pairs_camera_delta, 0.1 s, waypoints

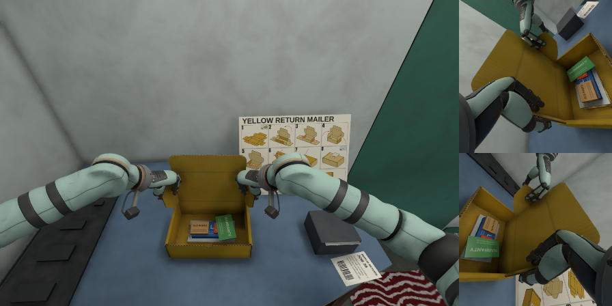R 46 112 613, 0 59 81, -82 -46 33, 20, tips 11 8 105, 18 39 105, 4 43 106. L -164 112 613, 0 58 82, -82 47 -33, 22, tips 11 -9 104, 18 -43 106, 4 -44 106. Base. Head 0 35. Camera 1450, 0 -78 -63

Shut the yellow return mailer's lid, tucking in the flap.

R: position x=-8 y=+0 z=+0 rotation rx=+0.0 ry=-1.6 rz=-2.0 grip=-20 thumb thumb_x=+2 thumb_y=+18 thumb_z=-3 index index_x=-1 index_y=-8 index_z=-4 middle middle_x=+0 middle_y=-1 middle_z=-3 | L: position x=+6 y=+0 z=+0 rotation rx=-0.1 ry=+1.9 rz=+2.2 grip=-22 thumb thumb_x=+2 thumb_y=-19 thumb_z=-2 index index_x=-1 index_y=+8 index_z=-4 middle middle_x=+0 middle_y=+2 middle_z=-2 | base forward=+0 left=+0 turn_left=+0.1 | head pan=-0.2 tilt=+0.1
